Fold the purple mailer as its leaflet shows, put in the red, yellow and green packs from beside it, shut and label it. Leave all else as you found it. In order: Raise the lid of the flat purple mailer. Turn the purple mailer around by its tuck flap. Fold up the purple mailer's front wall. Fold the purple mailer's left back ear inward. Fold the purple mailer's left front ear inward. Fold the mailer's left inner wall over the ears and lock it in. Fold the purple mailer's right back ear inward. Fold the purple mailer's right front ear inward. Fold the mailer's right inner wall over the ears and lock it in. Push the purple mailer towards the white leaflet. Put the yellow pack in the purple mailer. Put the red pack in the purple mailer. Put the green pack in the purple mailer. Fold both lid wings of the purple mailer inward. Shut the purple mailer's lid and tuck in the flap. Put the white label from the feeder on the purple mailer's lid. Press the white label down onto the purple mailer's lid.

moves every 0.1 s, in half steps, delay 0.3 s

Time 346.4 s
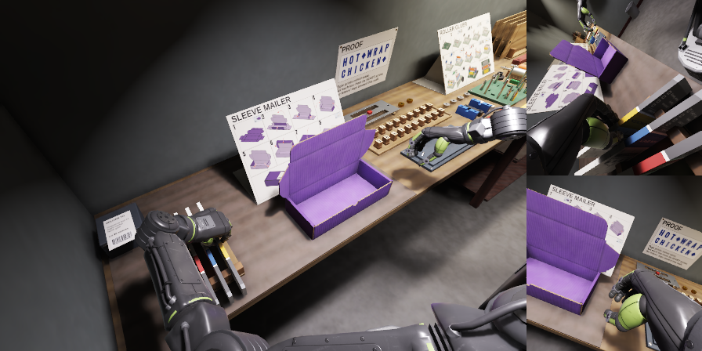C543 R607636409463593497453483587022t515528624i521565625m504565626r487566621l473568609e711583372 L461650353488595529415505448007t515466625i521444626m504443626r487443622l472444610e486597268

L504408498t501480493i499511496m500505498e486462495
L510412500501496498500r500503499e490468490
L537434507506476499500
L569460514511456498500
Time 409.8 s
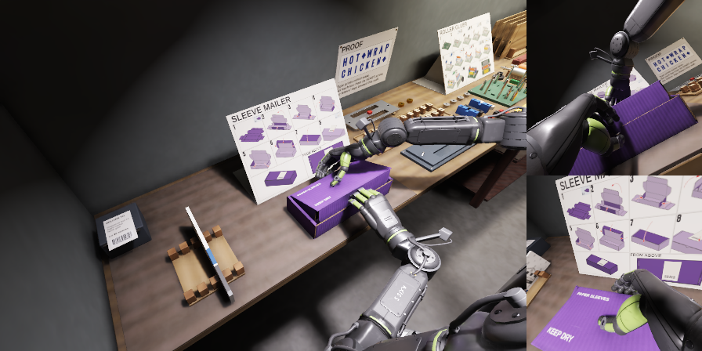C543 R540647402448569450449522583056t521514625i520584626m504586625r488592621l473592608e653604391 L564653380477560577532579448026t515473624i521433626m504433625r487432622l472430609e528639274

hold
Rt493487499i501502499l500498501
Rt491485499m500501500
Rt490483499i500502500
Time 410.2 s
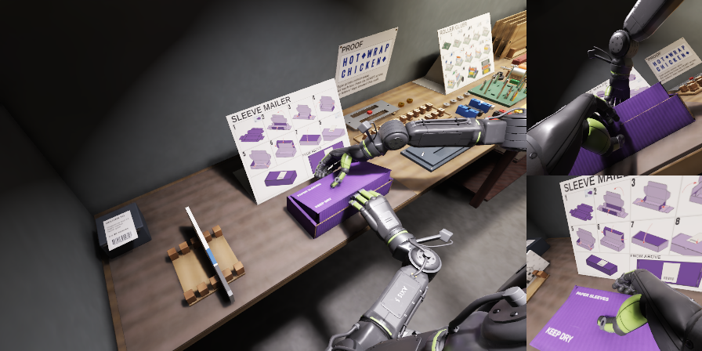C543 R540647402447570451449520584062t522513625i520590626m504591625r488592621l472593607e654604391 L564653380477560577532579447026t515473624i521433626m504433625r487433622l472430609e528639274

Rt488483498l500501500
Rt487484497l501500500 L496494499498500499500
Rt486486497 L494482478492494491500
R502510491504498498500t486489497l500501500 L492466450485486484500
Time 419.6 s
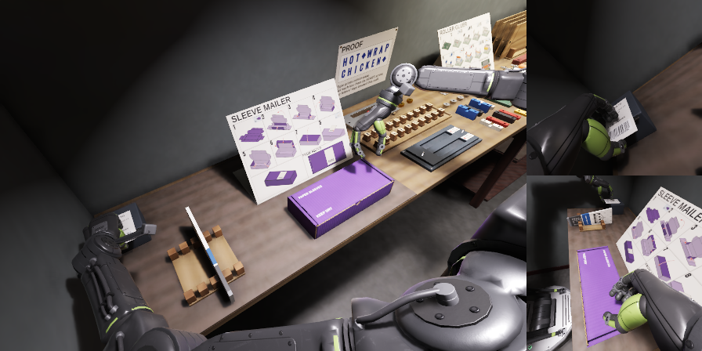C543 R572630411513588455402519509029t515524624i521569626m504569625r488570621l473572610e656581398 L395649357481593531549536421043t515482625i521425626m504424625r487424622l473423609e467598270

hold
hold
hold
L504496498t500494500i500506500m500505500r500505500l500505500
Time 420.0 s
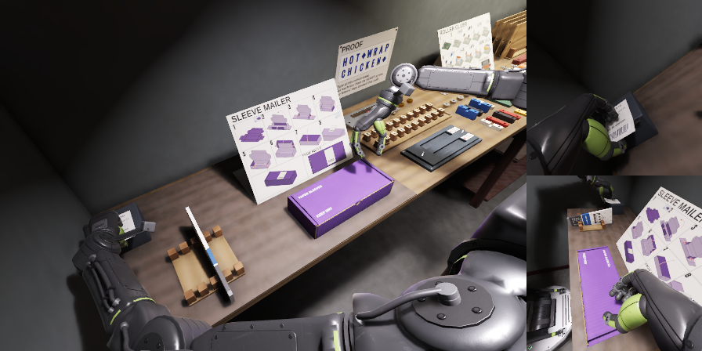C543 R572630411513588455402519509029t515524624i521569626m504569625r488570621l473572610e656581398 L394649358481593531549536421043t515482625i521425626m504424625r487424622l473423609e467598273

L504494498
L505494496t500494500i500506500m500505500r500505500l500505500
L505492496t500495500i500506500m500505500r500505500l500505500
L504492495t500496500i500506500m500505500r500505500l500505500
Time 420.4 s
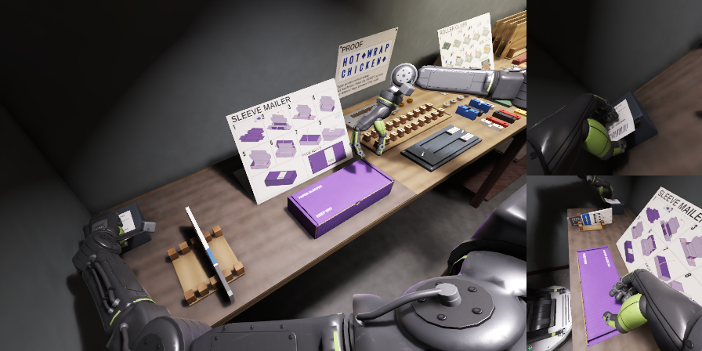C543 R572630411513588455402519509029t515524624i521569626m504569625r488570621l473572610e656581398 L394649358481593530549536421034t515478625i521429626m504428625r487428622l473426609e467598272

Lt500495500i500506500m500505500r500505500l500505500
L505494496t500495500i500507500m500505500r500505500l500505500
L505494496t500495500i500507500m500505500r500505500l500505500
L505494496t500495500i500507500m500505500r500505500l500505500
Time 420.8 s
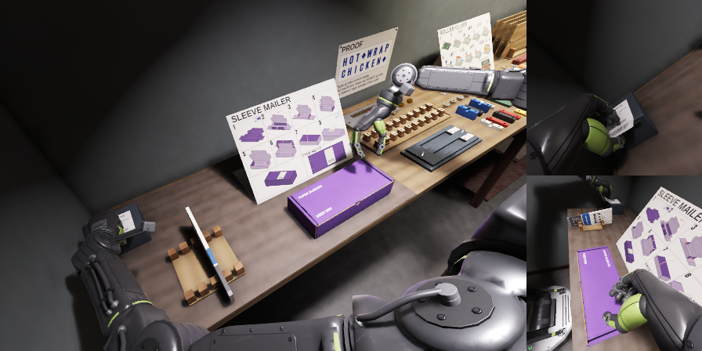C543 R572630411513588455402519509029t515524624i521569626m504569625r488570621l473572610e656581398 L394648358481593530549536421023t515473625i521436626m504434625r487434622l473432609e467597271

L505494496t500495500i500507500m500505500r500505500l500505500
L505492496t500495500i500507499m500505500r500505500l500505500
L505492496t500495500i500505499m500505500r500505500l500505500
L504494495t500495500i500502499m500505500r500505500l500505500
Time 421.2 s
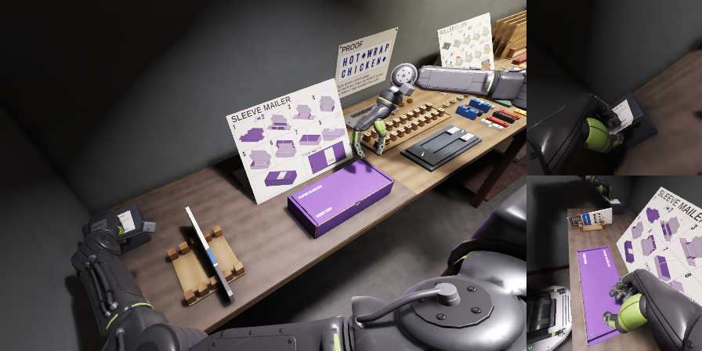C543 R572630411513588455402519509029t515524624i521569626m504569625r488570621l473572610e656581398 L395648357481593530549536421009t515466625i521445626m504440625r487440622l473439609e467597269

L504492495t500500499m500505500r500505500l500505500
L503482500t500497499i499504499m500500499r500508500l500507500e494488501
L499470504t500492497i499507498m500501499e495482504
L498456506505502504500t501486495i499509496m500502498e494486501
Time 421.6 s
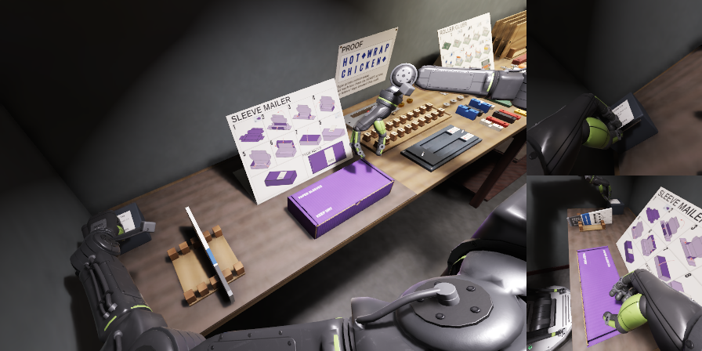C543 R572630411513588455402519509029t515524624i521569626m504569625r488570621l473572610e656581398 L395647357481593531549536421002t515463625i521446626m504446626r487446622l472445609e466597268

L497448508510502507500t501486495i499509496
L497434508517500510500t501489496m500503499
L499420512525500514500
L506400509530500517500m501504498
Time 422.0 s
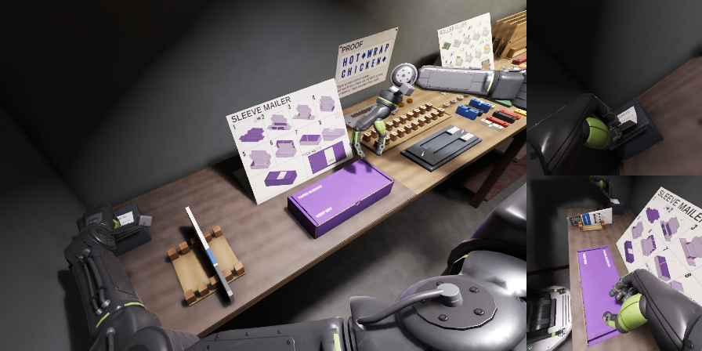C543 R572630411513588455402519509029t515524624i521569626m504569625r488570621l473572610e656581398 L394639358479592534548540422000t515459623i521449625m504446625r487453622l473450609e465593267

L517392508528500519500
L539424504520500513500
L559466504512502507500e510518463
L569486504509502504500
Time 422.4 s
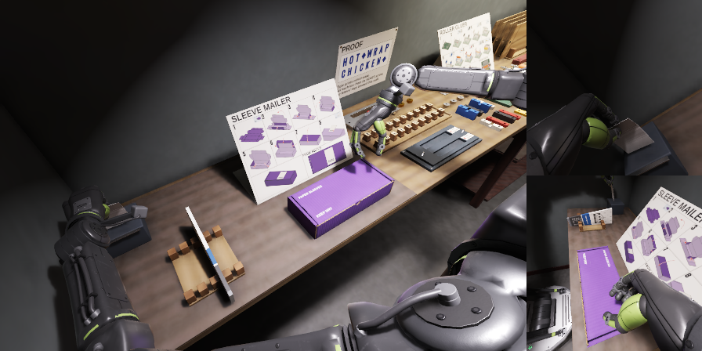C543 R572630411513588455402519509029t515524624i521569626m504569625r488570621l473572610e656581398 L394619361468580551542560431000t515459623i520449625m504447625r487453622l473450609e464591259

L576490502508500503500
L599494501506500505500
L620500500506500505500
L630502497506500505500
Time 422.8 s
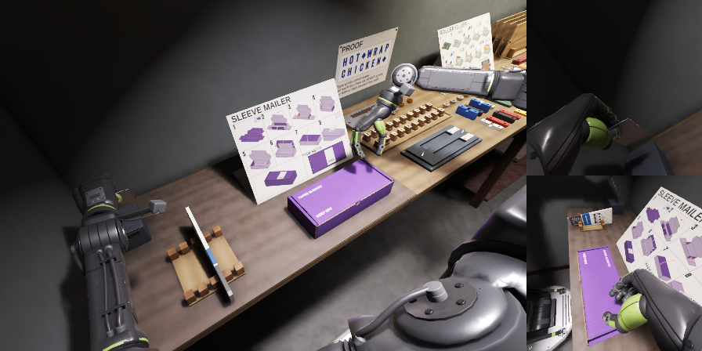C543 R572630411513588455402519509029t515524624i521569626m504569625r488570621l473572610e656581398 L407613362466575557539566436000t515459623i520449625m504447625r487453622l473450609e468598251

L631502498505500504500
L631504498505500504500
L630504500506500505500
L630504500506500505500
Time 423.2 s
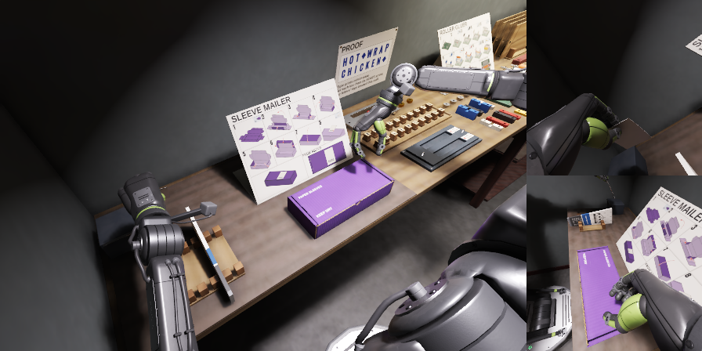C543 R572630411513588455402519509029t515524624i521569626m504569625r488570621l473572610e656581398 L433614361463571560537571440000t515459623i520449625m505447625r487453622l473450609e481616247

L630504500506502502500
L633504499506502502500t502490497
L632504501506500505500
L628506508506500505500
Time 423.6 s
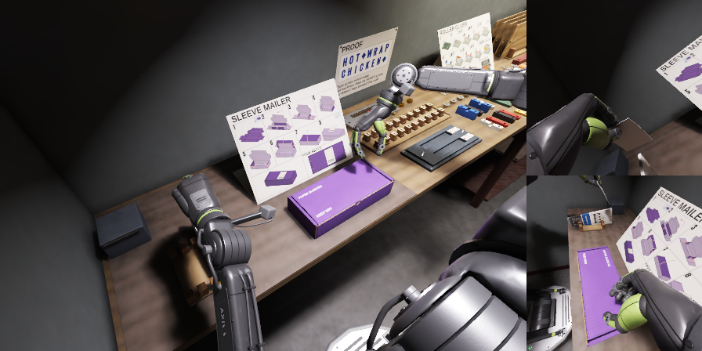C543 R572630411513588455402519508029t515524624i521569626m504569625r488570621l473572610e656581398 L457614361460567563535574443000t515459623i520449625m505447625r487453622l473450609e494629247

L627510517506502505500
L624514528506502505500e605524523
L620518537508500503500e573512519
L618520543508500503500e546506522
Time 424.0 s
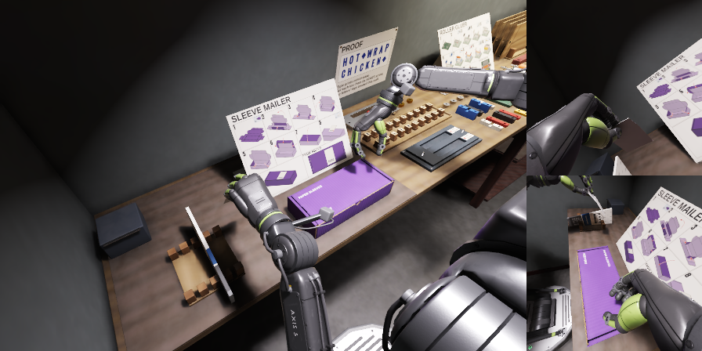C543 R572630411513588455402519508029t515524624i521569626m504569625r488570621l473572610e656581398 L489616363458562566533578447000t515459624i520449625m505447625r487453622l473450609e524643252

L617520544506500505500e526506529
L615520543508502506500e507506538
L615520543508502506500e493504550
L613520542508500506500e510502557
